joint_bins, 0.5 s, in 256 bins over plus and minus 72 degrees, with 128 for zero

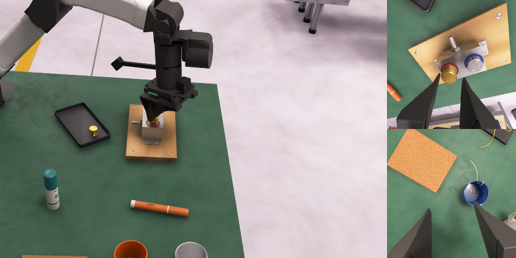R joints -22 -15 128 52 72 108, 346 -316 107, 34 19 -92, 77 -62 16, 75. L joints 5 41 57 75 86 -20, 492 262 84, 12 -8 -99, 43 90 -2, 39. Camera 613 -622 776, -2 77 -63, 99 12 11

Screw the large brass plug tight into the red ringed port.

128 128 128 128 128 128 255 125 133 122 136 139 222 133
